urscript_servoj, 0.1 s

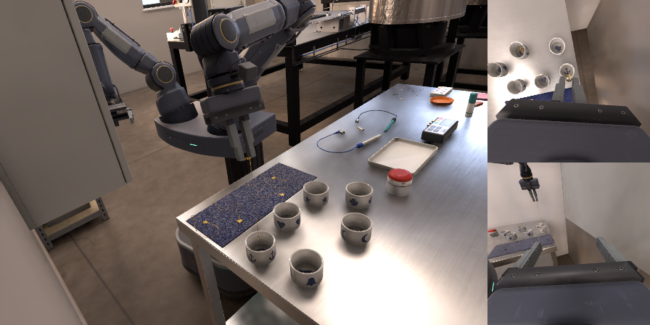R joints 16 32 -4 138 97 69 0, 387 -72 204, 47 88 -7, 88 -47 2, 110. L joints -103 -29 -105 83 115 -79 64, 441 538 263, 14 30 -94, 91 -42 0, 14. Torso joints 448. Camera 853 898 545, -65 -58 -49, -61 78 -11
servoj([0.2751, 0.5555, -0.0725, 2.4081, 1.7017, 1.2039, 0.0012]) # right
rq_move(0) # right
servoj([-1.7977, -0.5074, -1.8410, 1.4477, 2.0022, -1.3721, 1.1196]) # left
rq_move(224) # left
set_torso([0.448])

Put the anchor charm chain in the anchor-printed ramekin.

servoj([-1.7902, -0.5177, -1.8453, 1.4702, 1.9894, -1.3522, 1.1348]) # left
rq_move(229) # left
